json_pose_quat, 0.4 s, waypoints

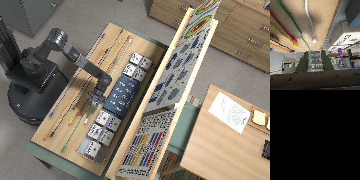R 602 -163 83, 0 -82 -57, 100 1 0, 30. Base. Camera 859 -644 1667, -4 43 -90, 90 41 16
{"arm": {"position": [0.602, -0.163, 0.083], "rotation": [0.326, 0.625, 0.630, -0.326], "gripper": 0.030}, "base": [0.000, 0.000, 0.000]}

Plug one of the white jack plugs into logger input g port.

{"arm": {"position": [0.602, -0.213, 0.035], "gripper": 0.026}}
